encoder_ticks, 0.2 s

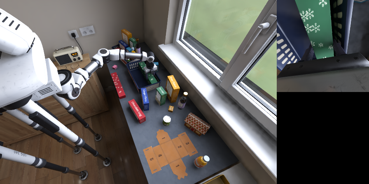R joints -40 91 102 67 84 78 69, 872 72 65, 0 -1 -100, 99 -11 1, 59. Torso joints 638. Base. Camera 394 -641 921, 27 56 -78, 87 -50 -6
1598,3080,3214,2811,3003,2939,2838,59,638,0,0,2048

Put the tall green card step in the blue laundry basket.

1599,3075,3217,2808,3006,2935,2839,74,638,0,0,2048
